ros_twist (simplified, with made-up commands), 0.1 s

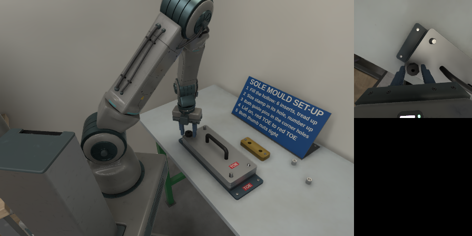R 370 -173 76, -1 0 -100, -16 -99 0, 42. Base. Camera -366 -315 711, 78 20 -59, 18 -98 -9

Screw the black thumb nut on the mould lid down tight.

twist: {linear: {x: 0.000, y: 0.000, z: 0.000}, angular: {x: 0.00, y: 0.00, z: 0.00}}
gripper: {position: 0.042}
cmd_vel: {linear: {x: 0.000, y: 0.000}, angular: {z: 0.00}}
